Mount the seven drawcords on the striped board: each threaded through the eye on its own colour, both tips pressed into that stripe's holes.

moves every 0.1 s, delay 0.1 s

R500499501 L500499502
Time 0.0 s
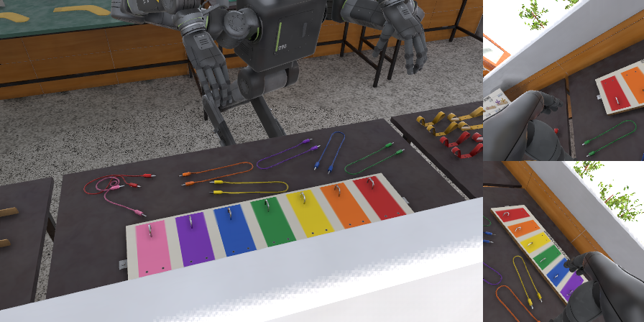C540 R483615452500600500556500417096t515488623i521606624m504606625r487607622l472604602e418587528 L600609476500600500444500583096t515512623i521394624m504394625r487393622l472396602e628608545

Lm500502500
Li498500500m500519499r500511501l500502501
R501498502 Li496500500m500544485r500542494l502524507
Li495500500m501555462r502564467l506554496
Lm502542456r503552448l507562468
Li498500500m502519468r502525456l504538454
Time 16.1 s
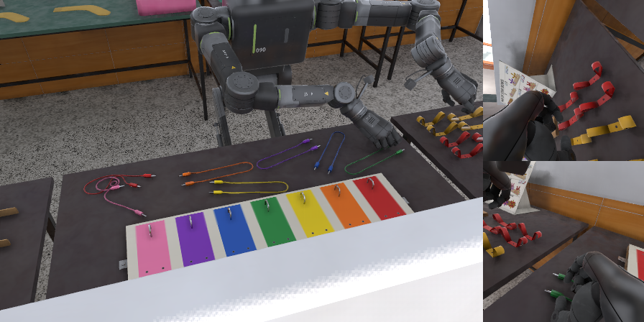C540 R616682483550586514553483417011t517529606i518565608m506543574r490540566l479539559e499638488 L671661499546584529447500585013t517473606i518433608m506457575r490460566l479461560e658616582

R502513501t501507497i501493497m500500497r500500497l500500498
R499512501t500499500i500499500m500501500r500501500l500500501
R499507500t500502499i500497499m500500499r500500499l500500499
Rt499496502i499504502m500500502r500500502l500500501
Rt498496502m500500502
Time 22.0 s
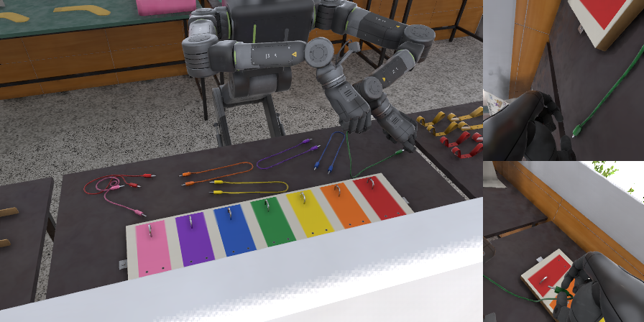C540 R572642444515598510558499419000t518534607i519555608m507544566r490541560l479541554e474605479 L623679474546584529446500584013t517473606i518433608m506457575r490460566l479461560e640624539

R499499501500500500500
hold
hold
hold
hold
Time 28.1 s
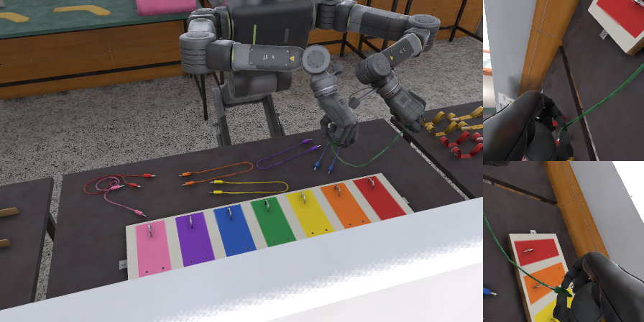C540 R560649436484597480577500436000t518534607i519555608m507544566r490541560l479541554e472603479 L625660476547584528448501585001t517466606i519444608m507455566r490458558l479460553e642615542

L501481502
L500491501500499500500
R499499501
hold
hold
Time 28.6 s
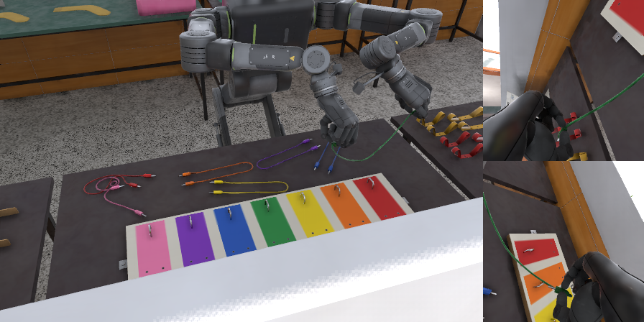C540 R560649436483597480577500436000t518534607i519555608m507544566r490541560l479541554e472602480 L626651477546584529447500585001t517466606i519444608m507455566r490458558l479460553e643611543

hold
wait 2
B501496500
B502486500
B505473500
B507460500
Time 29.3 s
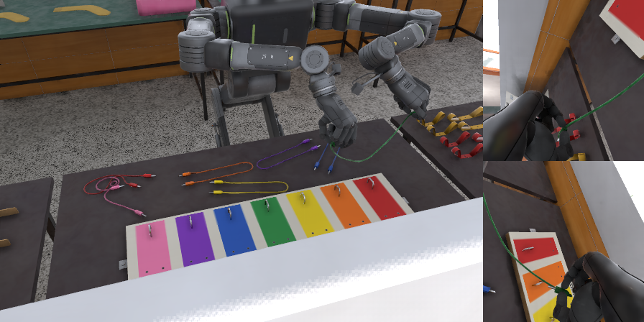C540 R558649435483596480577500436000t518534607i519555608m507544566r490541560l479541554e470602479 L623651476546584529447500585001t517466606i519444608m507455566r490458558l479460553e641611542

B509449500
B510442501
B511438501
B511436501
B511438500
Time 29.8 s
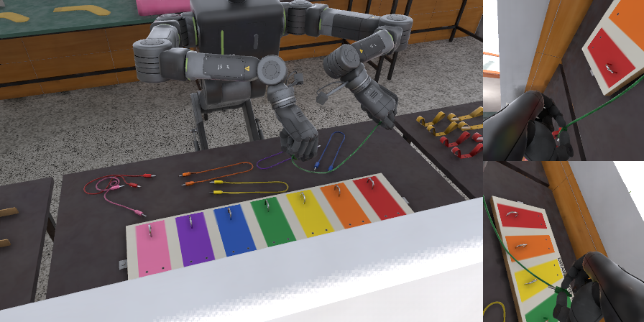C540 R527649421484597480577500436000t518534607i519555608m507544566r490541560l479541554e439602464 L593651461546584529447500585001t517466606i519444608m507455566r490458558l479460553e610611527

L501499502 B510441501
B509449501
B507457500
B506468500
B503482500
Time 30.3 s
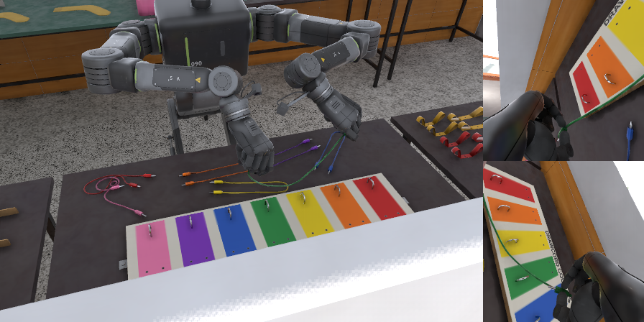C540 R505649410484597480577500437000t518534607i519555608m507544566r490541560l479541554e419602454 L570651451547584529447500585001t517466606i519444608m507455566r490458558l479460553e590611518

hold
hold
hold
hold
hold
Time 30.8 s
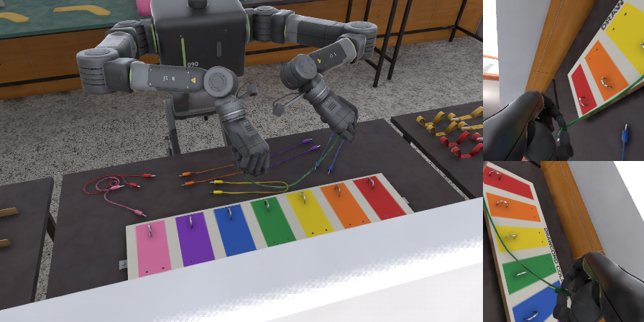C540 R504649410483597480577500437000t518534607i519555608m507544566r490541560l479541554e415602452 L569651450546584529446500584001t517466606i519444608m507455566r490458558l479460553e586611516

hold
hold
hold
R488499495496497502500 L487498491500502500500e491492489
R476499487492495503500 L474497480500503500500e481489477
